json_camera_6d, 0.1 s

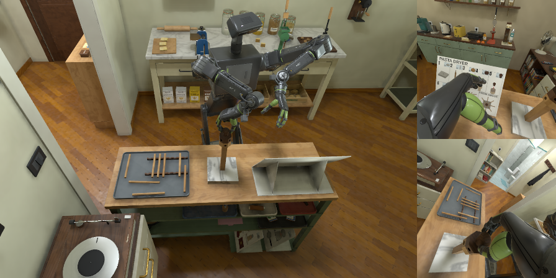R 85 -43 1213, -3 70 72, -95 -24 20, 28, tips 15 25 124, 24 67 125, 6 68 125, -10 43 56, -22 42 51. L 322 -108 1305, -56 78 29, -54 -61 58, 96, tips 15 12 123, 21 -106 124, 4 -106 125, -13 -107 122, -28 -104 102. Base. Camera 1999, 2 -69 -72
{"right": {"position": [0.085, -0.043, 1.213], "rotation": [-0.311, 0.675, -0.669, -0.950, -0.241, 0.198], "gripper": 0.028, "thumb": [0.015, 0.025, 0.124], "index": [0.024, 0.067, 0.125], "middle": [0.006, 0.068, 0.125], "ring": [-0.010, 0.043, 0.056], "little": [-0.022, 0.042, 0.051]}, "left": {"position": [0.322, -0.108, 1.305], "rotation": [-0.625, -0.164, -0.764, -0.544, -0.610, 0.576], "gripper": 0.096, "thumb": [0.015, 0.012, 0.123], "index": [0.021, -0.106, 0.124], "middle": [0.004, -0.106, 0.125], "ring": [-0.013, -0.107, 0.122], "little": [-0.028, -0.104, 0.102]}, "base": [0.000, 0.000, 0.000]}

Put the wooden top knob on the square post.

{"right": {"position": [0.085, -0.044, 1.212], "rotation": [-0.330, 0.670, -0.664, -0.943, -0.255, 0.212], "gripper": 0.013, "thumb": [0.019, 0.057, 0.112], "index": [0.022, 0.051, 0.120], "middle": [0.005, 0.052, 0.119], "ring": [-0.010, 0.043, 0.055], "little": [-0.021, 0.041, 0.051]}, "left": {"position": [0.322, -0.109, 1.305], "rotation": [-0.626, -0.163, -0.763, -0.544, -0.609, 0.577], "gripper": 0.096, "thumb": [0.015, 0.012, 0.123], "index": [0.021, -0.106, 0.124], "middle": [0.004, -0.106, 0.125], "ring": [-0.013, -0.107, 0.122], "little": [-0.028, -0.104, 0.102]}, "base": [0.000, 0.000, 0.000]}
